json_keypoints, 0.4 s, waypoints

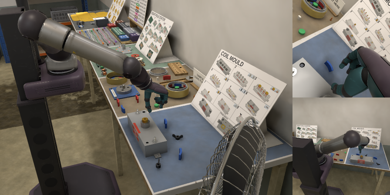R 394 -348 115, 0 0 -100, 97 25 0, 25, tips 16 18 125, 15 72 126, 7 44 74, -10 40 66, -22 39 59. Base. Camera 46 -1335 706, 26 85 -46, 95 -32 -4
{"arm": {"points": [393.5, -348.2, 235.1, 371.8, -354.1, 115.0, 415.8, -342.6, 115.1], "thumb": [15.5, 17.5, 124.6], "index": [15.2, 72.4, 125.8], "middle": [6.5, 43.5, 74.3], "ring": [-9.7, 40.0, 65.9], "little": [-21.7, 38.6, 59.4]}, "base": [0.0, 0.0, 0.000]}

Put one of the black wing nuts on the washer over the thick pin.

{"arm": {"points": [451.0, -431.4, 229.8, 435.1, -439.5, 109.8, 466.1, -421.8, 109.8], "thumb": [15.4, 24.9, 124.6], "index": [15.2, 68.1, 125.7], "middle": [6.5, 43.5, 73.6], "ring": [-10.7, 40.0, 65.9], "little": [-21.5, 38.6, 59.5]}, "base": [0.0, 0.1, 0.000]}
